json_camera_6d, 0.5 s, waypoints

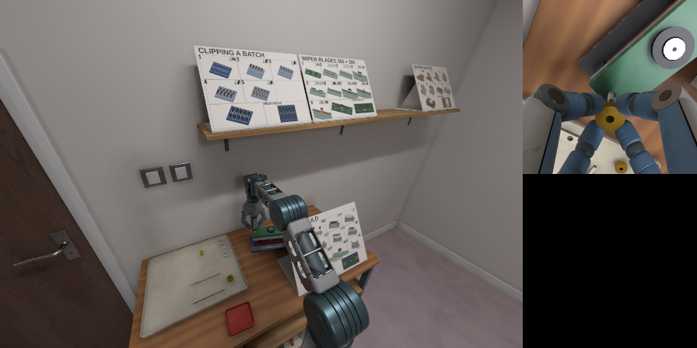R -40 268 907, 0 90 45, 19 44 -88, 22, tips 0 -21 157, 21 0 157, 0 20 157, -20 0 157. Base. Camera 1589, 0 -89 -45
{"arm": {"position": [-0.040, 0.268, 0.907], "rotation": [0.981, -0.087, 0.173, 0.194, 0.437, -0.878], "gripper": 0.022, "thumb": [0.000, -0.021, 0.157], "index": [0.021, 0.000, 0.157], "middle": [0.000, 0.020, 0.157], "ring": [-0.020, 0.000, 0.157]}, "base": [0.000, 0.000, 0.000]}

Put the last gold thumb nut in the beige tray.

{"arm": {"position": [-0.118, 0.312, 0.870], "rotation": [0.865, 0.224, -0.449, -0.501, 0.387, -0.774], "gripper": 0.007, "thumb": [0.000, -0.008, 0.151], "index": [0.006, 0.000, 0.149], "middle": [0.000, 0.001, 0.147], "ring": [-0.002, 0.000, 0.147]}, "base": [0.000, 0.000, 0.000]}
